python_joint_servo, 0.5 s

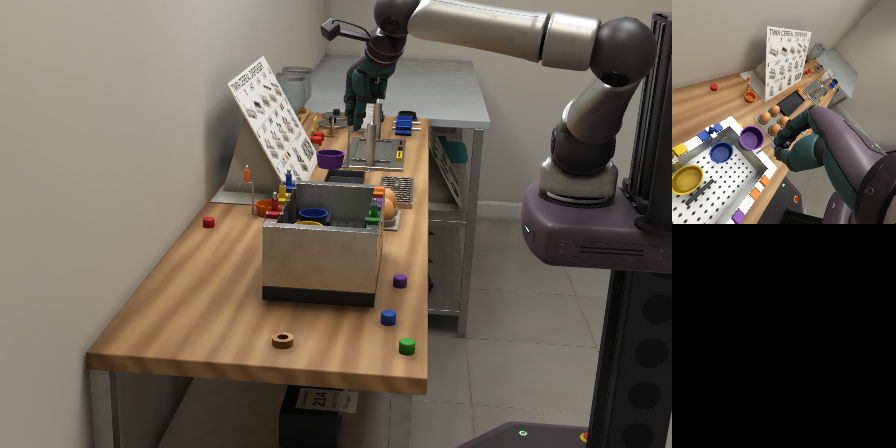R joints -87 54 -102 96 21 72 60, 478 89 261, 7 -2 -100, 33 -94 4, 1, tips 15 38 124, 24 53 125, 6 56 125, -11 43 56, -22 42 51. Torso joints 584. Base. Camera 375 1628 593, 8 -94 -33, -99 -10 3
arm.servo_j([-1.520, 0.941, -1.779, 1.675, 0.364, 1.254, 1.053])
arm.gripper.move(0.001)
arm.move_thumb(0.015, 0.038, 0.124)
arm.move_index(0.024, 0.053, 0.125)
arm.move_middle(0.006, 0.056, 0.125)
arm.move_ring(-0.011, 0.043, 0.056)
arm.move_little(-0.022, 0.042, 0.051)
torso.move(0.584)
base.move(0.000, 0.000, 0.000)

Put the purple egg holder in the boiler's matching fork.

arm.servo_j([-1.699, 1.051, -1.774, 1.612, 0.415, 1.425, 1.238])
arm.gripper.move(0.000)
arm.move_thumb(0.016, 0.049, 0.120)
arm.move_index(0.023, 0.049, 0.123)
arm.move_middle(0.006, 0.051, 0.123)
arm.move_ring(-0.010, 0.043, 0.056)
